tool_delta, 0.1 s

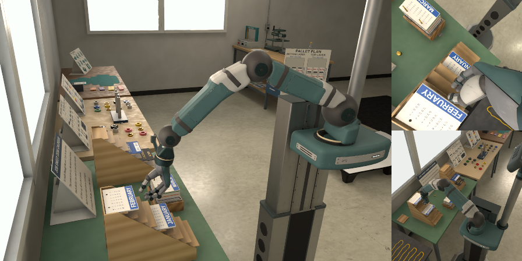R -165 648 981, -75 64 -18, 61 77 19, 14, tips 15 32 124, 21 61 125, 5 62 125. Base. Camera 1750, 1 38 92, 100 -2 0

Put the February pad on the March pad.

R499493511497500500499t500500500i501500500m500500500 B500500500
